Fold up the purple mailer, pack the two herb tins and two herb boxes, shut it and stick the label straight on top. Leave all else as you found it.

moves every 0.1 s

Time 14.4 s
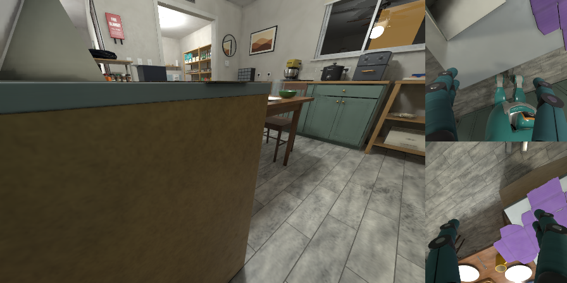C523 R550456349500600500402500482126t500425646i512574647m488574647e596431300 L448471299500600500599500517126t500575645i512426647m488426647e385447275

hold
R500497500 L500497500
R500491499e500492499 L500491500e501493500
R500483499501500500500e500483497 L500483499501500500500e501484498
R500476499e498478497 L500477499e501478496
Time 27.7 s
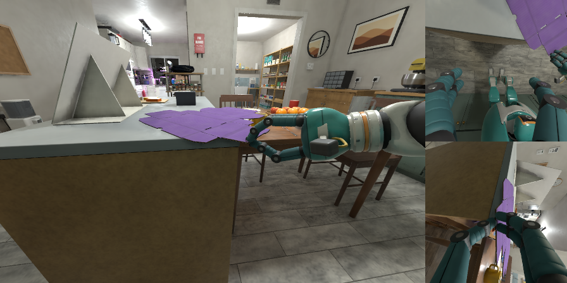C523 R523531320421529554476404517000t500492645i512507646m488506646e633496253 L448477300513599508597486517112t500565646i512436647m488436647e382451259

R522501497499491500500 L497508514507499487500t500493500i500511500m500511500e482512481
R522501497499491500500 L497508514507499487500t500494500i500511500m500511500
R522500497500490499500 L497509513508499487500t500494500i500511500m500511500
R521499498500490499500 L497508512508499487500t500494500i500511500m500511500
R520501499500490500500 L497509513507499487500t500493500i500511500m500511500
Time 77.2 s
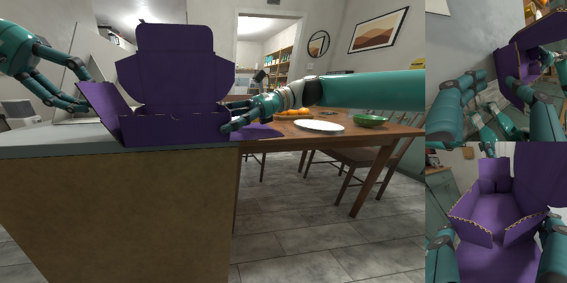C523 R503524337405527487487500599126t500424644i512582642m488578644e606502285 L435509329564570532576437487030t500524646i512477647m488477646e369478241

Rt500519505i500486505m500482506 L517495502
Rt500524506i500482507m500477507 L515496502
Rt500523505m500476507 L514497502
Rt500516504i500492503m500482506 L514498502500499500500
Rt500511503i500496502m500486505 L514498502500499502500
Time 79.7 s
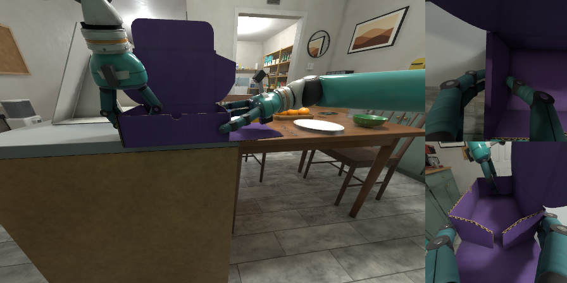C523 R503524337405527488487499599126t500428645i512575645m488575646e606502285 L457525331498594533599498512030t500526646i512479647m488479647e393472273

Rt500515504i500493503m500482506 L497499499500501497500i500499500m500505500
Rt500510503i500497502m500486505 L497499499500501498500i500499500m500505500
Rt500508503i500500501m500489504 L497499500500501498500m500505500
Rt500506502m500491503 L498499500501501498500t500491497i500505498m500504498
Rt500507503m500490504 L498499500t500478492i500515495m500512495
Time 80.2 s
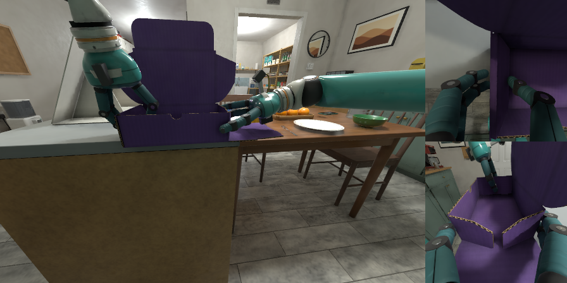C523 R503524337405527487487500599126t500426645i512578645m488576646e606502285 L456524330503594533599494510029t500527646i512480647m488483647e391472270

Ri500497501m500489504 Lt500468486i500523491m500520491
Rt500508503m500488504 L499500500t500471486i500522491m500522490
Rt500509503i500496501m500487504 L501500500t500480490i500521491m500522490
Rt500510503m500487504 Lt500484493i500518493m500520491
Rt500512504i500495502m500486505 L502500500500500499500t500489496i500514495m500516494
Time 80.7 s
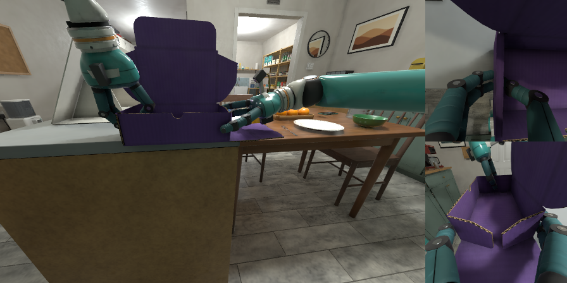C523 R504524337405527487487500599126t500426645i512576645m488575646e606502285 L455524330502594533599494510004t500512642i512491644m488491644e390472270

Rt500514504i500494502m500483505 Lt500485493i500515493m500517492
Rt500512504i500495502m500484505 Lt500482491i500518491m500519490
Rt500509503i500497501m500489504 Lt500480489i500519490m500521489
Rt500507503i500499501m500492503 L501499500t500479489i500521490m500522489
Rt500505502i500502500m500495502
Rt500505502m500496502 L502497500
Rt500508503i500498501m500491504 L502496500
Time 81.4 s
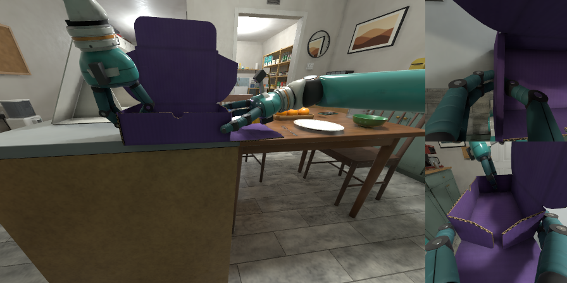C523 R504524337405527487487500599126t500425645i512579644m488577645e606502285 L455524330503594533599494510003t500512642i512491644m488491645e390472270

Rt500512504i500493503m500486505 L501495500500501496500
Rm500485505 L501496500500502494500
Rt500510503i500494502 L502500500500500500500
Ri500496501m500488504 L503505500499498508500
Rt500509503i500497501 L504506500499497511500
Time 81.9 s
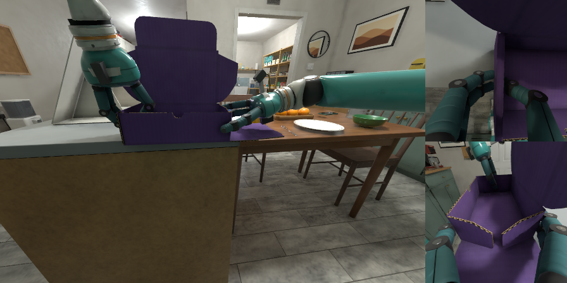C523 R504524337405527488487500599126t500426645i512576645m488575646e606502285 L455524330501595533599495510003t500512643i512491644m488492645e391472271

R499500499m500487504 L504506500499496512500
R498499499500500500500t500511504i500496502m500485505 L503507500498496511500t500479489i500521488m500522488
Rt500512504i500495502m500484505 L502507500498497509500
Rt500513504i500494502m500483505 L502510500499498507500t500481491i500522487
L501513500499498505500
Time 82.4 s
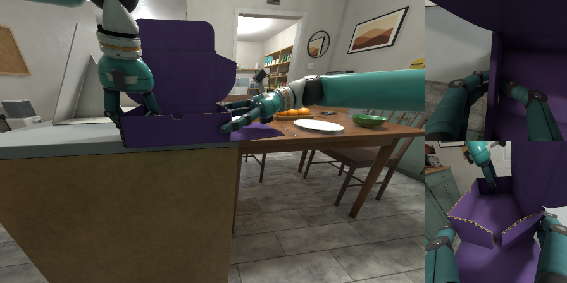C523 R504524337405528488487499599126t500426645i512576645m488575646e606502286 L455526331481593531597514517002t500510641i512490645m488491645e399471277

Ri500495502 L501515500t500479488i500520490m500521489
Rt500511503i500497501m500487504 L500516500
Rt500508503i500498501m500490504 L499512500499502497500
Rt500506502i500500501m500493503 L498506499499503493500
Rt500507503i500499501m500490504 L498502500499503492500
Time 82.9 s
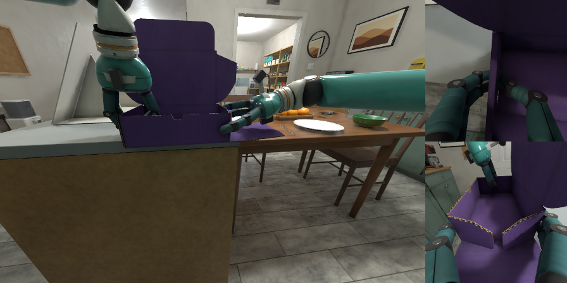C523 R504524337405528488487499599126t500426645i512578645m488576645e606502285 L455526331486594531598509515003t500509641i512490645m488490645e398471276

Rt500512504i500495502m500486505 L498498500500503492500
Rt500513504i500492503m500484505 L499498500
Rt500512504i500494502m500485505 Lt500481490i500518492m500519491
R500500500m500485505 L501499500500500499500t500485493i500514494m500515493
Rm500485505 Lt500482491i500517493m500518492
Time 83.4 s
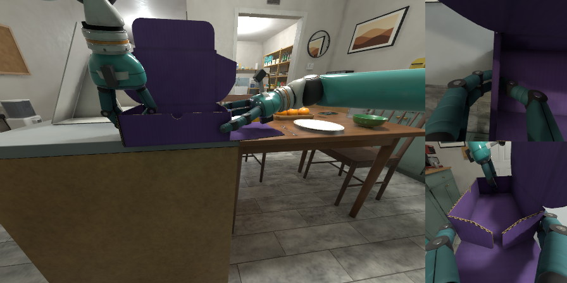C523 R504523337405527488487500599126t500426645i512576645m488575646e606502285 L455525330492595532599503514004t500510642i512490645m488490645e395471274

Rm500484505 Lt500485492i500514494m500514493
L500503500500501498500t500495497i500505498m500505498
L499504499501502496500t500501500i500499500m500499500
Rt500513504i500494502m500483505 L499504499t500502500i500498500m500498500
L499503500
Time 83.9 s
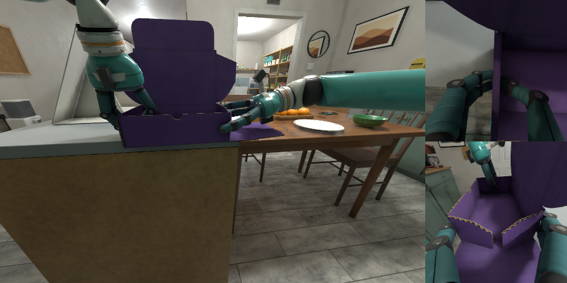C523 R503524337405527488487499599126t500426645i512576645m488575646e606502285 L455526330496594533599500512008t500513642i512488645m488488646e393472272

L499500500
Rt500510503i500498501m500489504 L500495500
Rt500508502i500500501m500492503 L500485500e500488500
Rt500506502i500501500m500494502 L500474500
Rt500507502i500499500m500492503 L500466500t500499499
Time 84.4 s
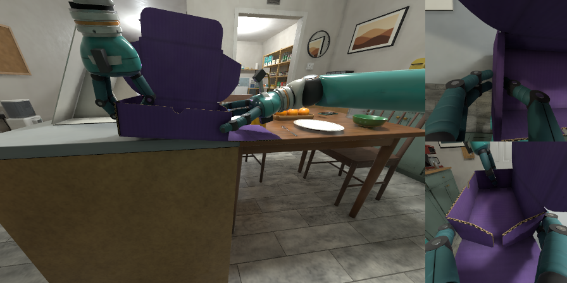C523 R503523337405527488487500599126t500426644i512578644m488576646e606502285 L455518330496594533599500512011t500514643i512487645m488487646e393468272

Rt500510504i500495502m500488504 L498466500t500498499
Ri500494502 L492475499
Rt500513504i500493503m500485505 L487487498t500495498
Rt500514504i500491503m500483505 L489495498t500493497
Rt500515504i500491504m500482506 Lt500489496
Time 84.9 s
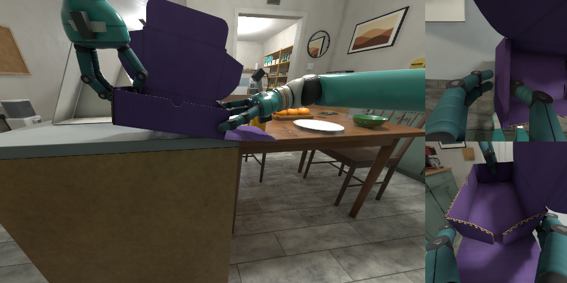C523 R502523336404527487487500599126t500426645i512577644m488575646e606502286 L453509329497594533599499511017t500522645i512487645m488487646e391463271

Rm500481506 Lt500486495
Rm500481506 Lt500485494
Rt500513504i500492503 L497499501t500498499i500501501m500502501
Rt500512504i500493503m500484505 L500497501t500501500i500502501m500503501
Rt500511503i500494502m500486504 L504496501t500502501
Rt500510503i500495502m500487504 L506498502i500504500m500504500
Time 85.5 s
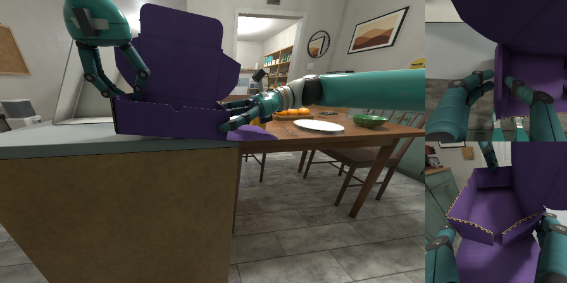C523 R503524336405528488487500599126t500426645i512576645m488575646e606502286 L454508330496594533599500512017t500523645i512489646m488490647e392462271

Ri500496501m500488504 L505500502t500500501i500504500m500505500
Rt500509503i500498501m500491503 L503501500t500501500i500504500m500505500
Rt500507503i500501500m500493503 L501503500i500504500m500504500
R500501500t500506502i500502499m500495502 L499508500i500504500m500503500
R500503500i500500499m500492503 L498514500t500490497i500504498m500505497
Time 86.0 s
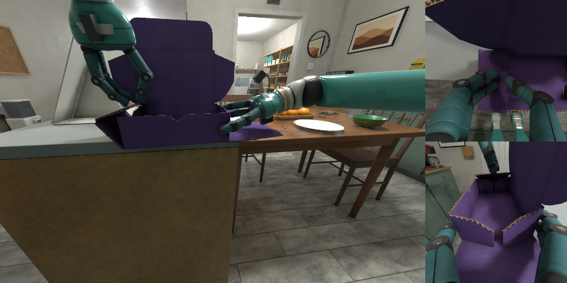C523 R503524337405528488487500599126t500426645i512578644m488576646e606502285 L454510330496594533599500512012t500524646i512494646m488495647e393463272

R500504500t500509503i500497501m500488504 L497518499t500496500i500502500m500501500
R500504500t500510503i500495502m500487504 L497520499t500496500
Rt500512504i500494503m500484505 L498522499499500500500t500497499i500502499m500501500
R499505500t500513504i500493503m500483505 L498528499t500496499i500504498m500502500
L498531499497499504500t500495499i500504498
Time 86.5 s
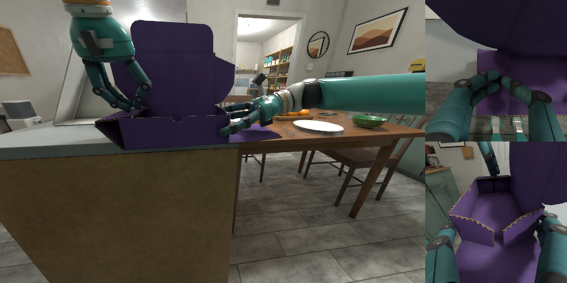C523 R503525337404527488487499599126t500427645i512576645m488575646e605503286 L454513331497594535599499512001t500517643i512498645m488499642e391466271

R499505501m500482506 L499533499496498507500i500503499m500503502
R499502503 L499502503500500500500t500495500i500503499m500503502
L499502503500501498500
Lt500496499i500503499m500503500
R500502501500500500500t500512504i500496502m500484505 Lt500495498i500504499m500502500
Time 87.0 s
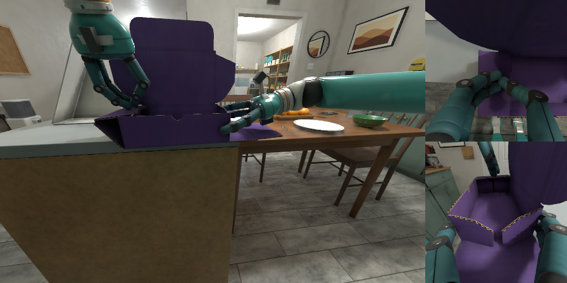C523 R504524337405527488487500599126t500426645i512575645m488574646e606503286 L453512331496594535599499512000t500512643i512501644m488503643e392465272

Lt500494498i500504499m500503500
R500501501t500511503i500497501m500487504 Lt500494498i500504498m500504499
Lt500493498i500505498
Lt500493497m500505498
Lt500492496i500505497
Rt500510503m500488504 Lt500491496i500506497m500506498
Rt500505502i500499501m500494502 L500498501t500494497i500502498m500502499
Rt500499500i500501500m500501500 L499489501t500503500i500490501m500490502
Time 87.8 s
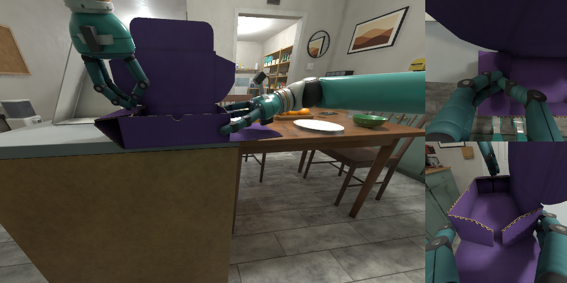C523 R504525337405527488487500599126t500426644i512576645m488575646e606503285 L453511331496594535599500512000t500510642i512502644m488502643e392465271

Rt500498500i500502500m500502499 L493485499501502493500t500512503i500478503m500478503
Rt500498500i500502499m500502498 L484489497502505483500t500514503i500477503m500477503
Rm500501499 L478494495502507478500i500482502m500482502
L478496495502508476500
L482499497503508476500
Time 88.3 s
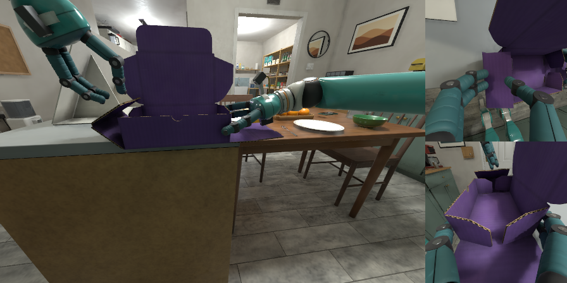C523 R504525337405527488487500599126t500421643i512581643m488578644e606503285 L445506329532588536594465501028t500524645i512478646m488478646e377467256

Rt500504502m500498501 L487504498503507478500
Rt500508503i500494502m500497501 L489507498502507479500
Rt500512505i500490504m500494503 L490508498502507479500
Rt500517506i500486505m500489504 L493507499502505485500
Rt500524507i500481507m500483505 L497504500501502493500
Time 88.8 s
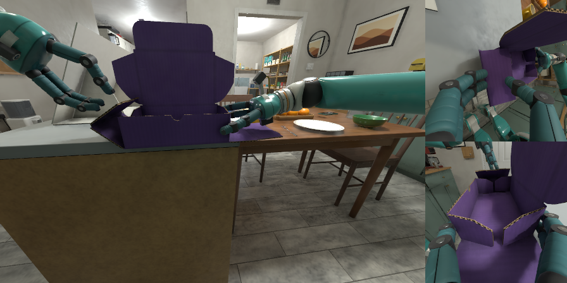C523 R504525337405527488487500599126t500427646i512576645m488576645e606503285 L441509328563570534576436490030t500524645i512477646m488477646e369476242

Rt500524506i500481506m500481505
Rt500519505i500487505m500485505
Rt500512504i500492504m500490504 Li500501500
Rt500506502i500496502m500494502 Li500516497
Rt500504501i500497501m500495502 Li500521492
Rt500502501i500498501m500496502 Li500521491
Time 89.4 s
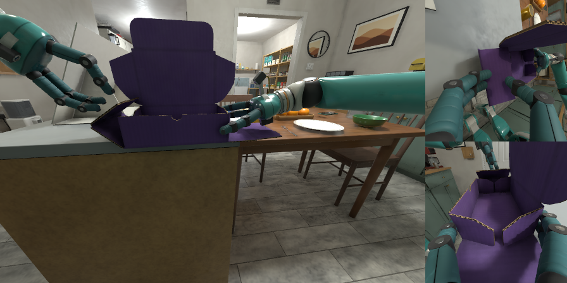C523 R504525337405527488487500599126t500427646i512576645m488576645e606503285 L441509328564569534576436490026t500524645i512484645m488477646e369477242

Rt500502501i500499500m500497501 Li500520489
Rt500501501i500500501m500497501 Li500518488
Ri500499500m500498501 Li500517487
Rt500502501i500499501 Li500515486
Rt500502501i500498501m500498501 Li500511488
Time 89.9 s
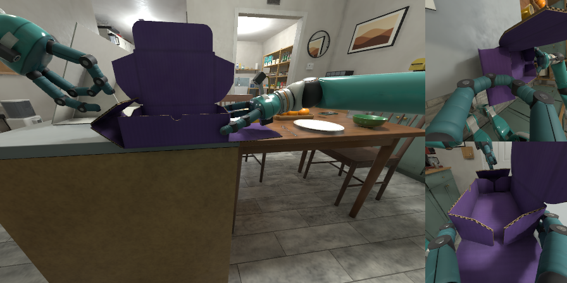C523 R504525337405527488487500599126t500424645i512579644m488577645e606503285 L441509328564569534576436490010t500524645i512515626m488477646e369477242

Li500507489
Rm500498501 Li500504491
Li500503492
Li500502492
Li500501492
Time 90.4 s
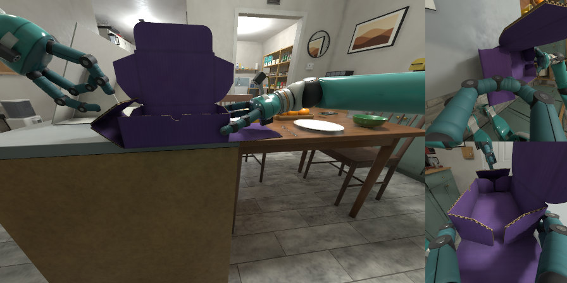C523 R504525337405527488487500599126t500424645i512580644m488578645e606503285 L441509328564569534576436490007t500524645i512523613m488477646e369477242

Rt500501501i500498501m500499501 L498507500501502495500i500500493
Rt500499500i500501500m500500499 L495518500502505487500i500500493
Rt500499499i500501499m500501499 L501519501502504488500i500499493
L514511503501501497500i500499493
L524502504499498506500i500499494
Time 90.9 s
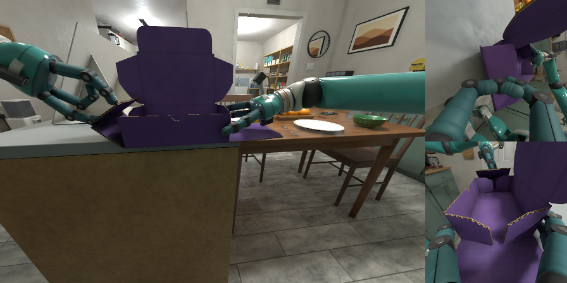C523 R504525337405527488487500599126t500421643i512584642m488579644e606503285 L443515329573560532567427485007t500524645i512522601m488477646e370485241

L527497504497496513500
Ri500497502 L523496502497493519500
Rt500504502i500494503m500498501 L519497501496491524500
Rt500508504i500492504m500496502 L516499500495490528500
Rt500512505i500489505m500493503 L513503500495490529500
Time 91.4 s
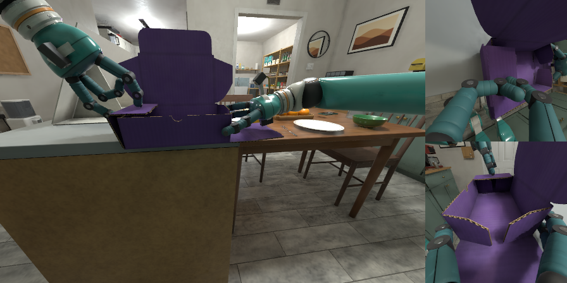C523 R504525337405527488487500599126t500420643i512584642m488579644e606503285 L454514330541584535590457499008t500524645i512522598m488476646e377473256

Rt500518506i500485506m500489504 L509506500496490527500
Rt500518506i500485506m500487505 L506508499496491524500
Rt500515505i500489504m500488504 L502510499497493519500
Ri500494502m500488504 L500514500497495515500
Rt500510504i500496502m500492503 L499513500498497509500
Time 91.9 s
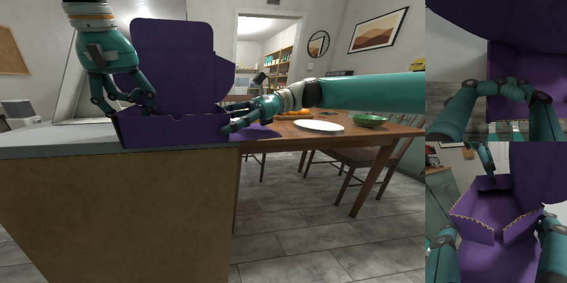C523 R504525337405527487487500599126t500427646i512576645m488576645e605503285 L456519330499594533599497514009t500525645i512522598m488477646e392467272

Rt500507502i500499501m500495502 L498509500
Rt500504501i500501500m500496501 L496507500498499502500
Rt500502501i500501499m500497501
Rt500501500i500501499m500498501
Rt500499500i500502499 L496507500499500501500
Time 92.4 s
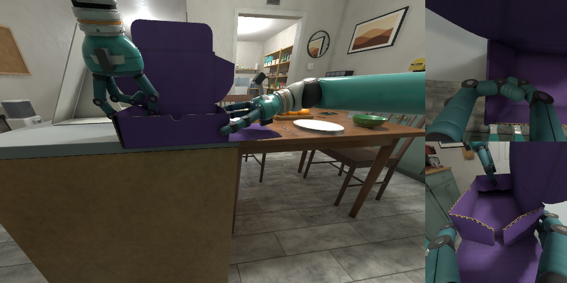C523 R504525337405527487487500599126t500425645i512578644m488577645e605503285 L456519330495594533599499515010t500526645i512522598m488477646e393467273

Rt500499499i500499500m500499500
R499500501i500499500m500499500
Rt500501501i500498501m500498501
hold
hold
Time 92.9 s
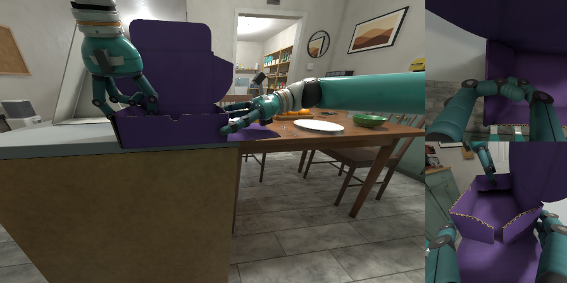C523 R503525337405527488487500599126t500424645i512578644m488577645e605503285 L456520330495594533599500515010t500526645i512522598m488476646e393468273

R500500501m500499501
Lt500501501
Lt500507498m500514500
hold
Lt500505497m500511499
Rm500499500 Lt500501498m500507499
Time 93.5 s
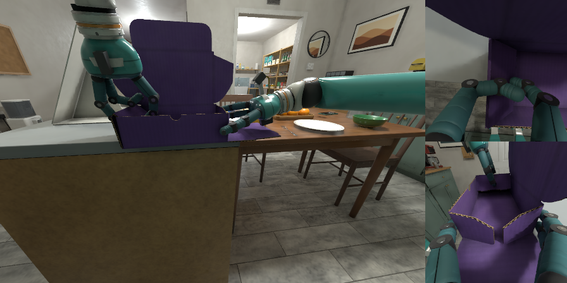C523 R504525337405527488487500599126t500424645i512578644m488577645e606503285 L455520330494594532599501516014t500533643i512522598m488483648e393468273

Rm500499500 Lt500499498
Rm500499500 L501501499t500500498m500504499
Lt500501498
hold
hold
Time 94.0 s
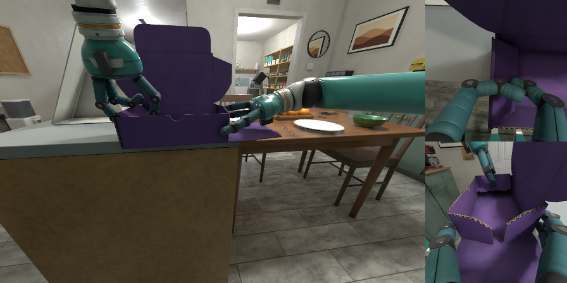C523 R504525337405527488487500599126t500423645i512580643m488578645e605503285 L455521329494595532599501515014t500534641i512522598m488484647e393468273

hold
hold
Rt500505502i500494503m500497501
Rt500512504i500489504m500492503
Rt500519506i500484506m500487505
Rt500524507i500480507m500483506
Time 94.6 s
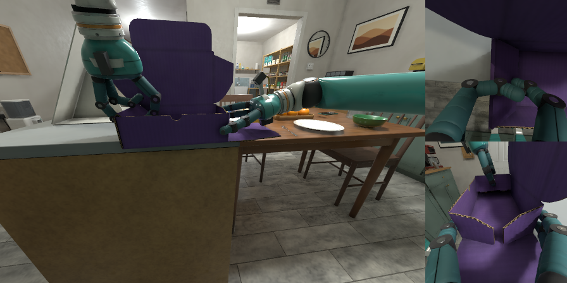C523 R504525337405527488487500599126t500427646i512576645m488576646e605503285 L455521329495595532599501515015t500535640i512522598m488484647e393468273

Rt500522506m500482506
R499500500t500518505i500487505m500486505
Rt500512503i500491503m500490503
Rt500509503i500492503m500491503
Rt500507503i500493503m500492503
Rt500506502i500495502m500494502
Rt500506502
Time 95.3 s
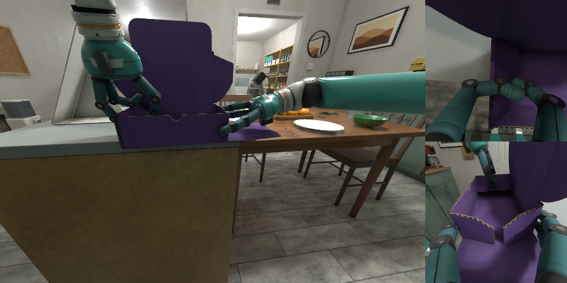C523 R504525337405527488487500599126t500426646i512576645m488576646e605503285 L455521329495595532599501515015t500535640i512522598m488484647e393468273

Rt500506502i500496502 Lt500496501
Lt500488500
Rt500505502m500495502
Lt500492500
Rt500504502i500496501 Lt500498500m500505499
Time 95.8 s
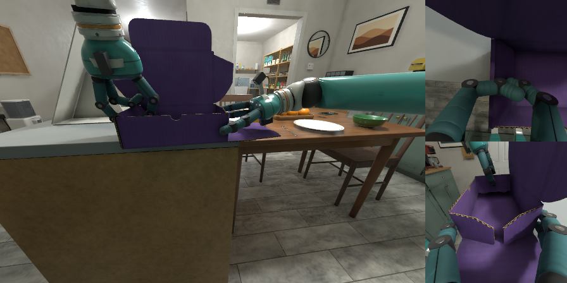C523 R504525337405527488487500599126t500426646i512577645m488576645e605503285 L455521329495595532599500515005t500525641i512522598m488484647e393468273

Ri500497501m500496502 Lt500501500m500506498
hold
Rt500507502i500496501m500494502
hold
Ri500495502m500493502
Rt500508503i500494503m500492503
Rt500510503i500492503m500490503
Ri500493503
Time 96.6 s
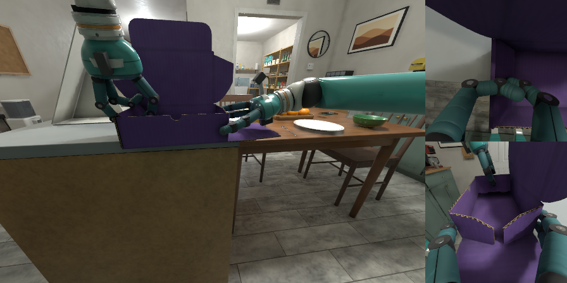C523 R504525337405527488487500599126t500427646i512576645m488575645e605503285 L455521329495595532599501515006t500527641i512522598m488485647e393468273

Rt500508503m500491503 L500501500500500499500
Rt500506503i500496502m500493503 L499503500501502493500
Rt500504501i500497501m500495502 L497504500502504488500
Rt500504501i500498501m500496502 L497503500502504488500
Rt500507503i500495502m500493503 L498503500501503491500
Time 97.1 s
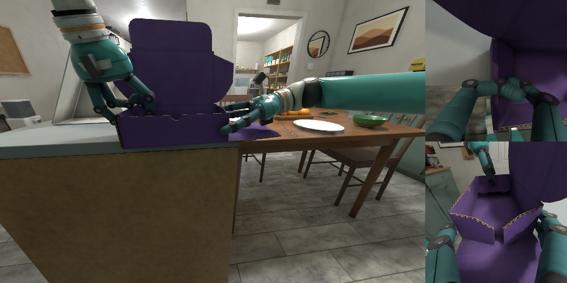C523 R504525337405527488487500599126t500426645i512577645m488576645e606503285 L455521329511593534598485510006t500527641i512522597m488486647e387470268

Rt500507503 L499503500501502495500
Rt500506502i500495502 Li500499502
Ri500496502 Li500498503
Rt500505502 Li500497505
Rt500504501i500497501m500495502 Lt500506501
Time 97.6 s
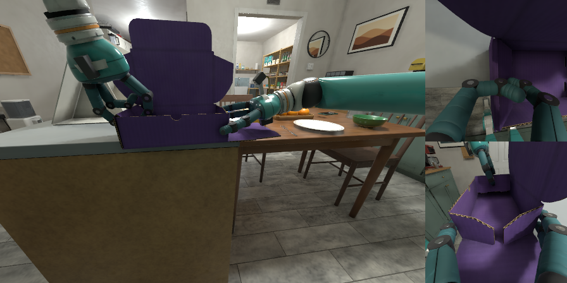C523 R504525337405527488487500599126t500426646i512577645m488576646e605503285 L455521329513593535598483509007t500527641i512522597m488485647e385471266

Rt500503502i500498501 Lt500496499i500497506
Rt500502501i500499500m500496501 Li500497506
Rm500497501 L499503500i500497506
Rt500504501i500497501m500495502 Lt500497500
Rt500508503i500494503m500493503 Li500498504
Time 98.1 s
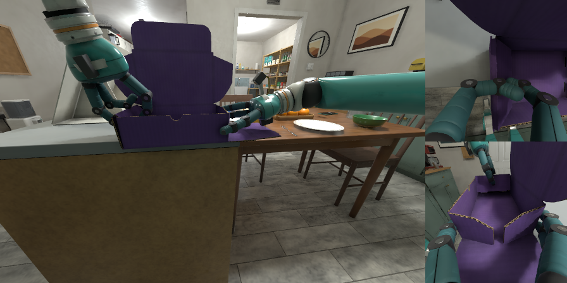C523 R504525337405527488487500599126t500425645i512578644m488577645e605503285 L454521329514593535598483508006t500526641i512521598m488485647e385471266

Rt500512504i500490504m500489504 Lt500499500i500499503m500506498
Rt500511504
Rt500509503i500492503m500490504
Rt500507502i500495502m500492503
Rt500506502i500496502m500493503
Rt500505502i500497501m500494502
Rt500503502i500498501m500495502
Rt500502501i500499501m500496502
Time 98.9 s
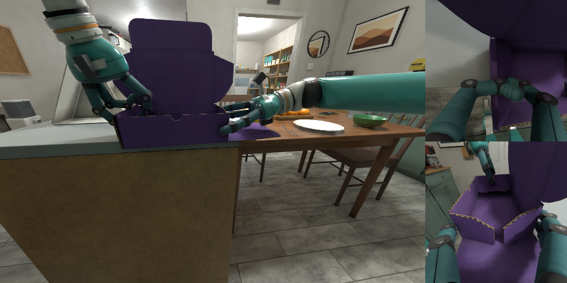C523 R504525337405527488487500599126t500426646i512577645m488576646e605503285 L454521329514593535598482508005t500526641i512521598m488485647e385471265

L500502500499499502500
Rt500505501i500496501m500494502 L499500500499498505500e506493506
Rt500504501i500496501m500494502
Rt500503501i500497501m500495502 Li500501498
Rm500496501 Li500501496
